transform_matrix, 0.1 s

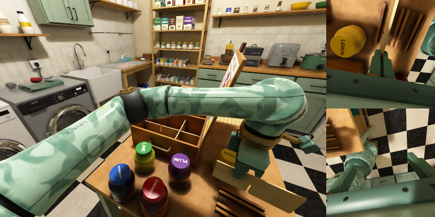R 349 -343 236, -5 0 -100, 0 -100 0, 110. L 462 -58 137, 1 1 -100, -99 12 -1, 3. Base. Head 25 30. Camera 196 37 449, 79 37 -50, 42 -91 0
right matrix: 0.999 -0.001 -0.051 0.349 -0.001 -1.000 -0.001 -0.343 -0.051 0.001 -0.999 0.236; gripper: 0.110
left matrix: -0.118 -0.993 0.011 0.462 -0.993 0.118 0.008 -0.058 -0.009 -0.010 -1.000 0.137; gripper: 0.003
base: 0.000 0.000 0.000
head: 0.435 0.522

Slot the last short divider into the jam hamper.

right matrix: 0.999 -0.001 -0.051 0.349 -0.001 -1.000 -0.001 -0.342 -0.051 0.001 -0.999 0.236
left matrix: -0.092 -0.996 0.010 0.439 -0.996 0.092 0.008 -0.040 -0.009 -0.009 -1.000 0.166; gripper: 0.000
